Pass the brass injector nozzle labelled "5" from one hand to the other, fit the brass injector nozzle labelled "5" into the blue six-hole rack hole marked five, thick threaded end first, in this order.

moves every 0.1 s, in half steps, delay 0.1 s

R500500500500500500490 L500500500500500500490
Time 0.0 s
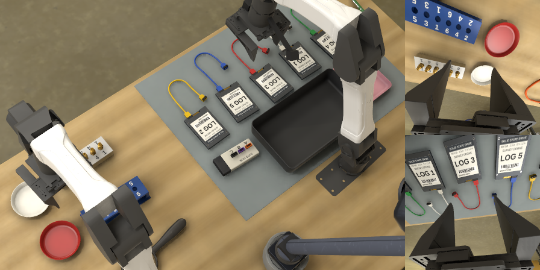C564 R558820460501600498425499434075 L447820362502600499425501434075

R484504499502498504500 L504498498501494499500
R459508498505492507489 L511494494503486494482
R428514496509486514500 L518494492504478490500
R399516494514478521490 L524492489504470487490
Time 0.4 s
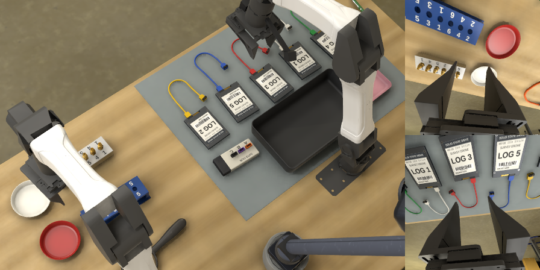C564 R556820460499600499426499433055 L448820362503600500427502432055

R384516494518474525500 L525492493504464487500
R379514493520474526490 L524492498507462487490
R379516484517474526500 L524492498505462486500
R383518474515474525490 L525492496505462486491
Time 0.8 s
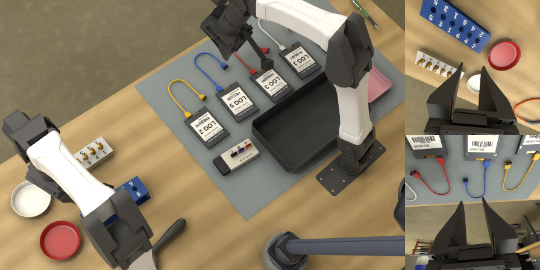C564 R535823458483598509439497421035 L453820362512599504445510417035

R384518464514472523500 L524492498504462484500
R382516457514472526492 L524492498504462484500
R387514451512474525500 L523492499502462483500
R389512447511474526500 L523492499502462483500
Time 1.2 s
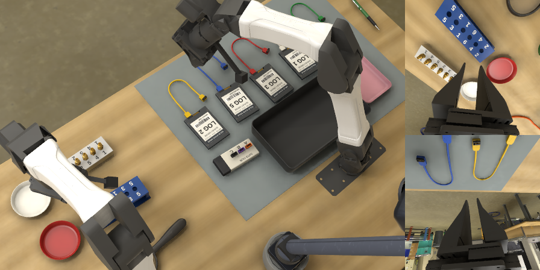C564 R514825452465593515453496412017 L457820362521597509467515407026

R395514439510474525500 L521492500502462483500
R399516432510474525500 L518492501502462483500
R405518426508474524500 L517492502501462484500
R407520421508474524500 L517494502501462484500
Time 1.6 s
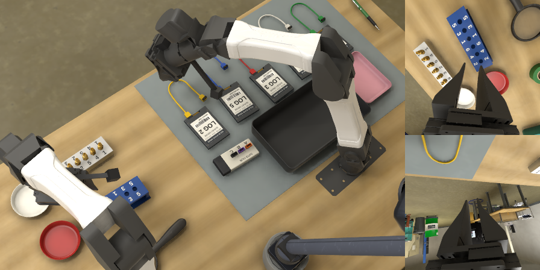C564 R497824443449585515466496406017 L460819362528595514488517402026

R411520416508474524500 L519494503501464482500
R418520412507474522500 L516494504501464482500
R422518407505474524500 L514494505501464482500
R428518401505476524500 L513494504499464483500
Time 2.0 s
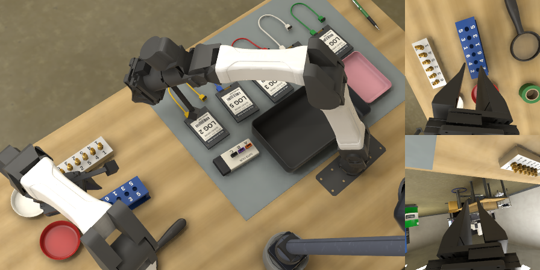C564 R478825426432573509484497401017 L464819362536591520516516402026

R435516397504476522500 L511494502499464480500
R439516395504476522500 L510496504499464480500
R448516406505478521500 L510496504499464480500
R457518420504480517500 L509496505498464482500
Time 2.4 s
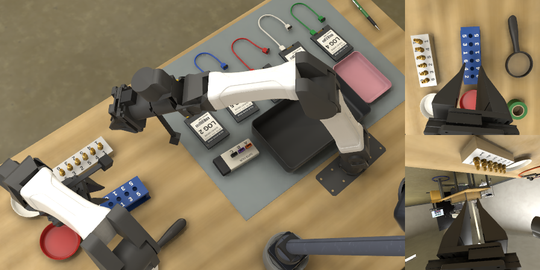C564 R465825408420560500499498400017 L466819363543586527538510408026

R465516438503484514500 L507496504498468482500
R471510455502488510500 L506496503499472483500
R480506471502492507500 L503496503501478487500
L501496501501484493500
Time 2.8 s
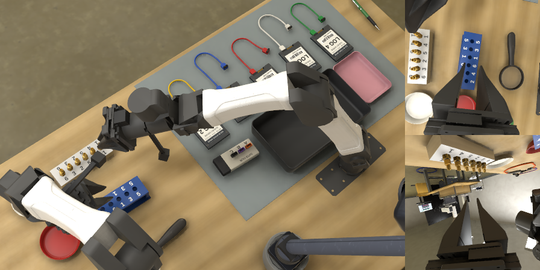C564 R459825397415552494507499400017 L468819364547582533555502417026

R490504493 L501494501501490496500
hold
hold
hold
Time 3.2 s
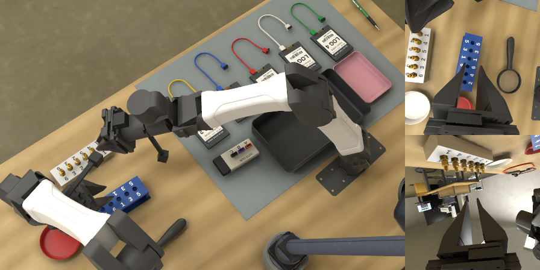C564 R459825397415552493508500400017 L468819364547581535559500419026

R490516502501498499500
R488532510501498496500
R482546508501496493500
R475552510500496492500
R472554510500496492500
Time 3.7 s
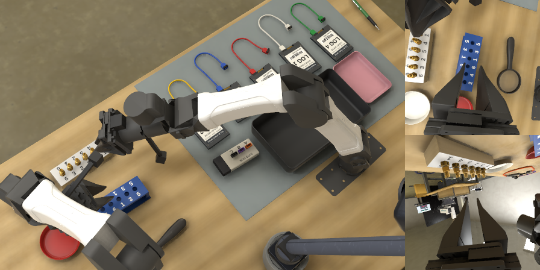C564 R458829398416554493508500400017 L468819364547581535559500419026

R474556511501496493500
R479552511501496493500
R482548508
R487538505500496494500
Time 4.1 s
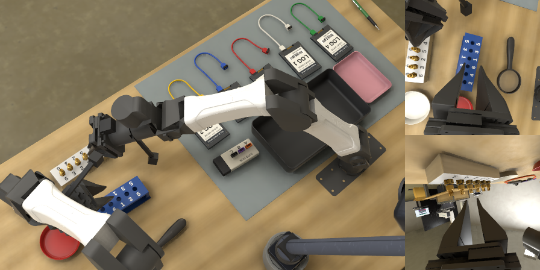C564 R453837399418557492510500401017 L468819364547581535559500419026

R492530503
hold
hold
hold
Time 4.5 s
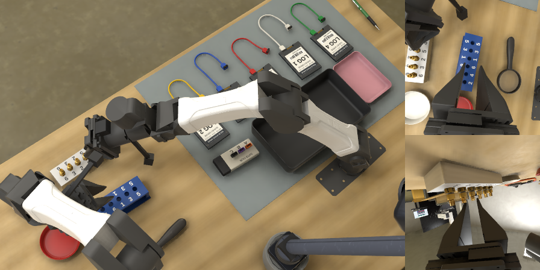C564 R450840399418557490511499401017 L468819364547581535559500419026

R500522503501498496493
R499524501500498497500
R499526501
R500526500498498496500
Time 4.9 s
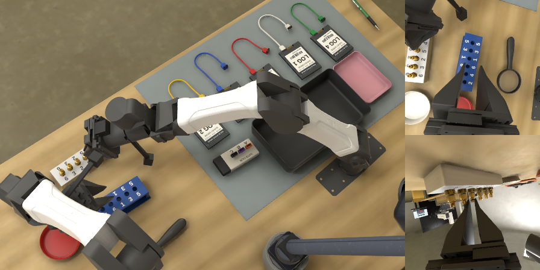C564 R450840399418557490511499401009 L468819364547581535559500419026

R501526501
R501528501
hold
hold
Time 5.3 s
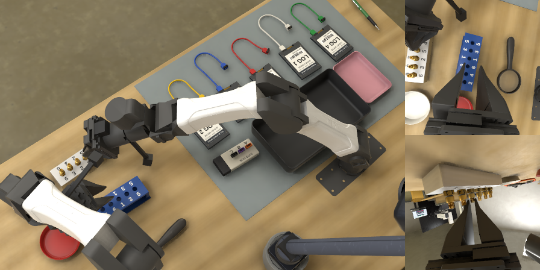C564 R450840399418557490512499401009 L468819364547581535559500419026

hold
R504526501500500494491
hold
hold
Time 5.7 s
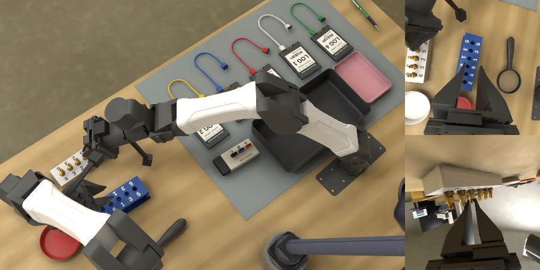C564 R449840398418556490512499401007 L468819364547581535559500419026

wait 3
R502498504500500500500
R497472506500500503500
R496464504502500504500
R496460504
R496452504
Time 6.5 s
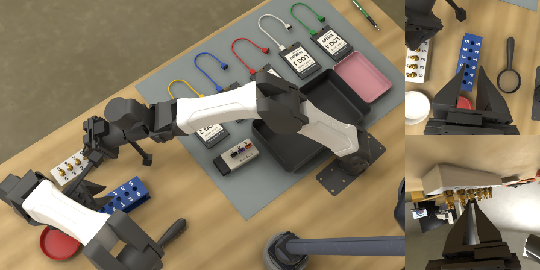C564 R450840399418557490512499401006 L468819364547581535559500419026

R496444504500500506500
R495434506
R496422499
R505408486502492507500
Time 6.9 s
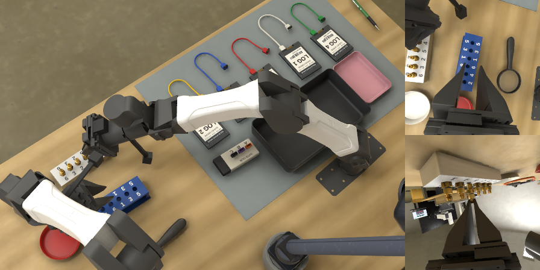C564 R450836399419557489512499401006 L468819364547581535559500419026

R517400472502484507500
R532416459502476507500
R542438449502470507500
R553464448500466506500
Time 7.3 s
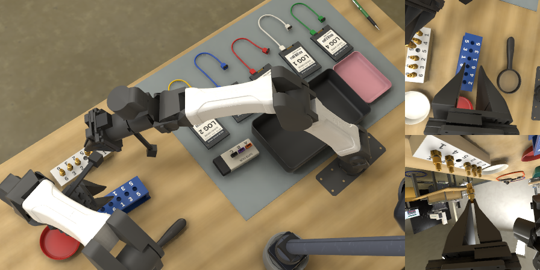C564 R454825394419556482522500402006 L468819364547581535559500419026

R556478448502464504500 L501496501
R557484449502466504500 L506498505503498500500
R559484448502466504500 L515498511503502500500
R557482449500466506500 L522500517504502501500
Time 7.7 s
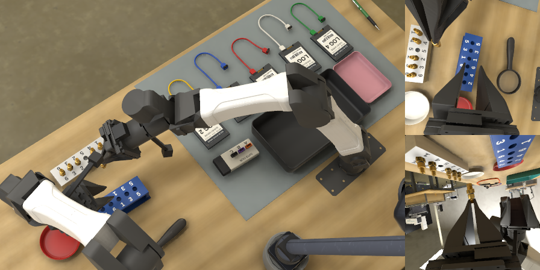C564 R464824385425557466542500409006 L469819364548581535559500419026

R555478452502466507500 L531502523506504500500
R549480458500470506500 L529502521506504500500
R542482466499476504500 L523500519
R533486473500482503500 L518498513504502501500
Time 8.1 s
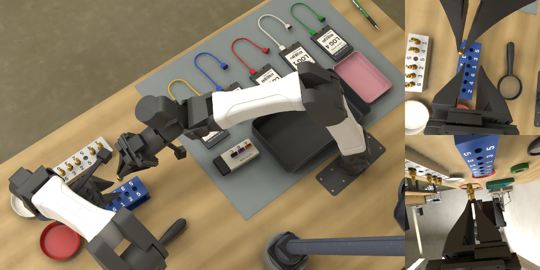C564 R474824378433556452558501419006 L473820367549580535557502418026

R525488479500488503500 L513498509
R516488485500492503500
L507496504
hold
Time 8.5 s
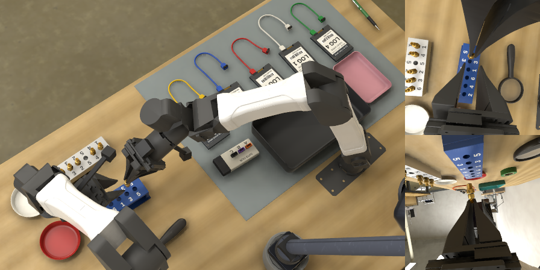C564 R477824375436557449563501422006 L474821368548580535556502417026

hold
L507500507504500498500
L510506512
L516514515507500498500
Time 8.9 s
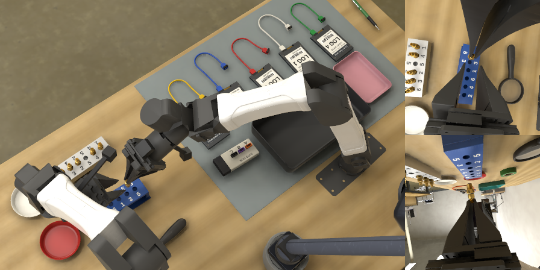C564 R477825375436557448563501422006 L475821369549580536556503417026

L519518518508500497500
L519518515508500497500
L516514515507500498500
L513510512
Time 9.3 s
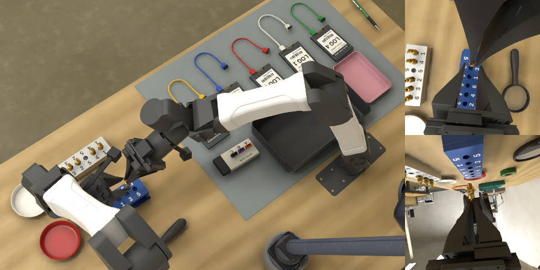C564 R477825375436557448563501422006 L477824371549578539556506417026

L512506508504500498500
hold
hold
hold
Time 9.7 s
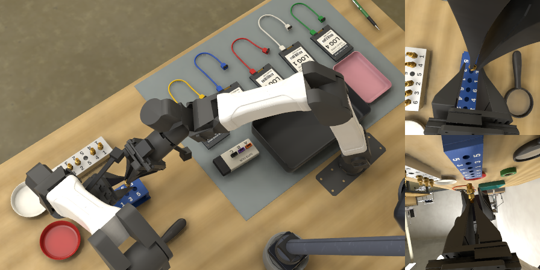C564 R477825375436557448563501422006 L478826372549577540556507417026

L500498500
L497498497503500500500
L497498497
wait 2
L497498500503498500474
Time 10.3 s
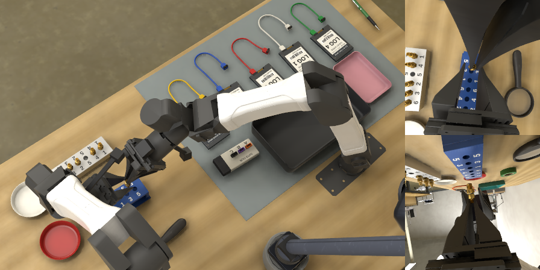C564 R477825375436557448563501422006 L478826372549577540555508417026

hold
hold
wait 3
R504484496500496503518
hold
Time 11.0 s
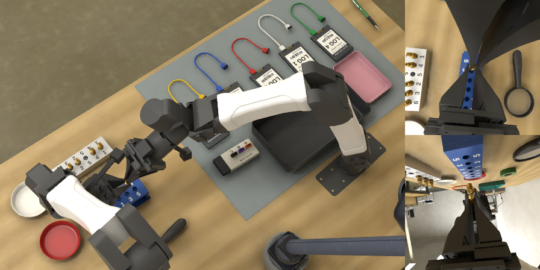C564 R477825375436557448563501422006 L478826372549577540555508417013

hold
hold
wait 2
R506482503499498504500 L493498493500500500500
R515480516499500504500 L481502485497500500500
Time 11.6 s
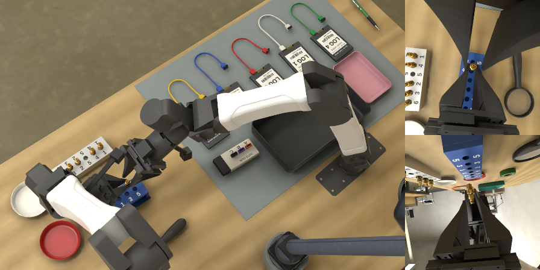C564 R478825375436557448563501423024 L478826372549577540555508417013

R529480524500500503500 L488504492494500500500
R541478535 L518506513490500502500
R547478538 L535516524490500502500
R544478532 L531532520492500500500
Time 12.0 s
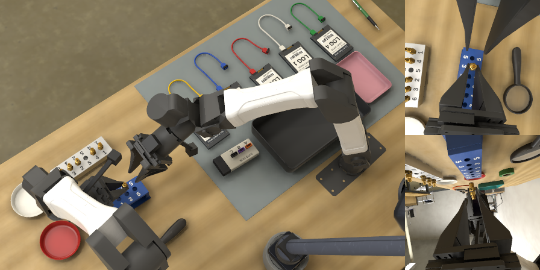C564 R482823379435557449563501422024 L478827371549579537556505417013

R535482521 L519540506
R529486513 L510536501497502497500
L507528498
R514494505
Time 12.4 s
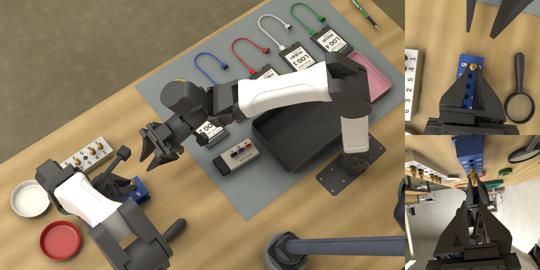C564 R487821384435556449562502422024 L481832374549580535555503417013

hold
hold
hold
L506508500497500497500
L506510500496498496500
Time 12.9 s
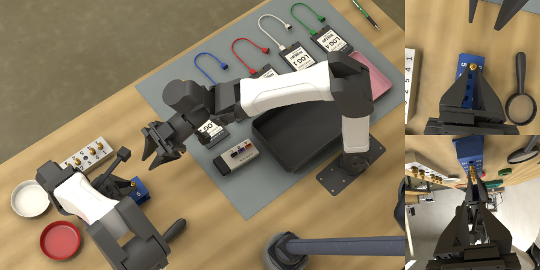C564 R488821384435556449562501422024 L481833374550580535555502417013

L506510500496498496500
L506510500496500496500
L506510500
hold
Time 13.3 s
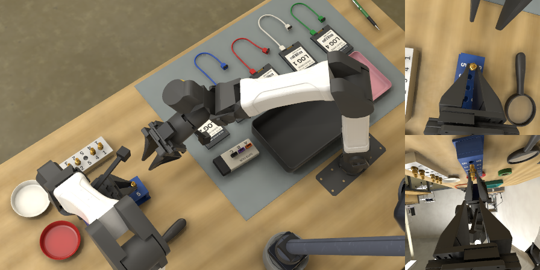C564 R488821384435556449562501422024 L482834374550579534556500417013

hold
L503506500
L501510501500502500500
L501512501500504500500
L501514499
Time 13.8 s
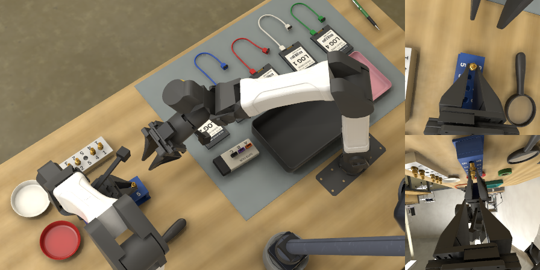C564 R488821384435556449562501422024 L481835374551579534556499417013

L503514500500506500500
L503516500501506501500
L501518499
L501516499500504500500
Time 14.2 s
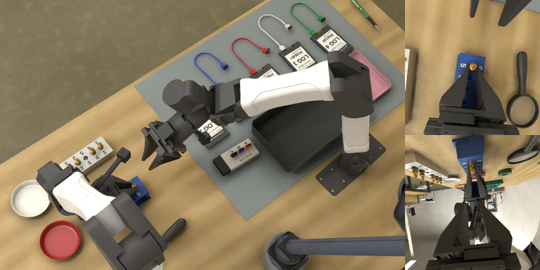C564 R488821384435556449562501422024 L482836374551579533554500416013

hold
hold
hold
L500510497499502501513
hold
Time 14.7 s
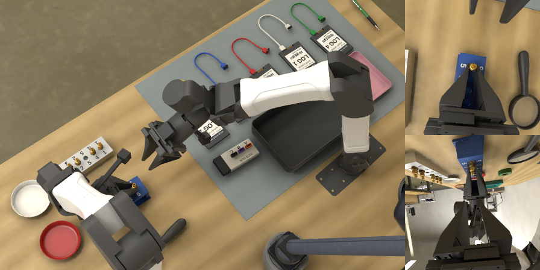C564 R488821384435556449562501422024 L482837374552579533554500416013

L501510499
hold
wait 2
L493500496
L483480492500498503500
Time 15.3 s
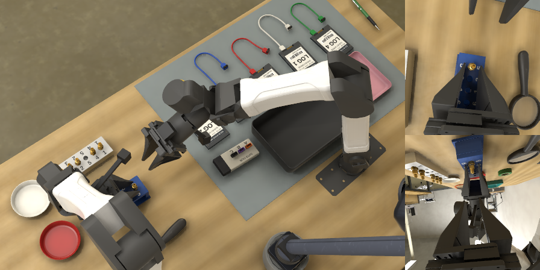C564 R488821384435556449562501422024 L482837374552579533553500415026

L475460488503498503500
L467444486
L465434485
L468430484503500506500
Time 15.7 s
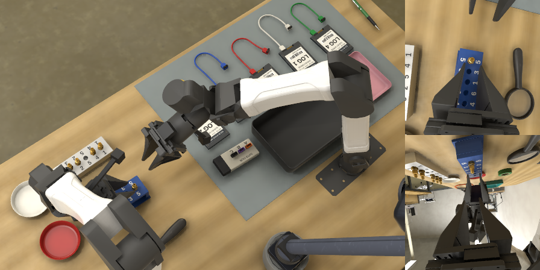C564 R488821384435556449562501422024 L478830371552578534554499416026

L475436483
L479444484
L484456488
L486468492
